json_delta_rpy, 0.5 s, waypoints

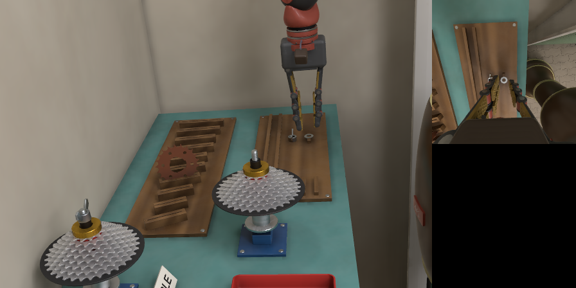R 358 -322 53, -1 2 -100, -100 9 1, 24. Base. Camera 446 867 577, 9 -90 -43, -99 -4 -12

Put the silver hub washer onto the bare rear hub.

{"arm": {"position": {"x": 0.5, "y": 1.2, "z": -28.5}, "rotation": {"roll": -0.9, "pitch": -0.5, "yaw": 0.0}}}
